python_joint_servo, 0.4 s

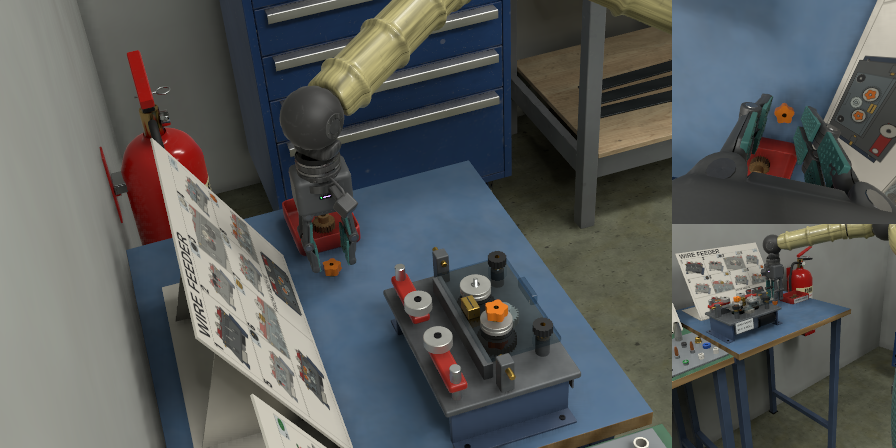R joints 129 43 40 76 -58 -78 -53, 857 -452 47, 1 0 -100, 94 -33 1, 41. Torso joints 443. Camera 1400 611 1009, -37 -70 -61, -84 53 -11
arm.servo_j([2.251, 0.758, 0.697, 1.331, -1.016, -1.363, -0.932])
arm.gripper.move(0.041)
torso.move(0.443)

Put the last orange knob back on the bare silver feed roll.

arm.servo_j([2.235, 0.760, 0.685, 1.344, -1.021, -1.332, -0.928])
arm.gripper.move(0.002)
